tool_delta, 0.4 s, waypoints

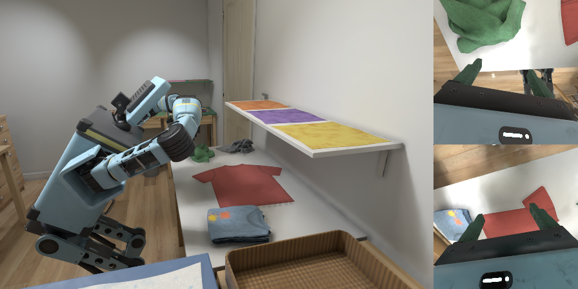R -123 381 1043, 0 100 0, -23 0 97, 97. L -197 433 1425, 0 100 0, -5 0 -100, 97. Base. Camera 598, 0 33 95, 100 1 0

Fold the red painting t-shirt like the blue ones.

R491478506500500502493 L513531505500500527493
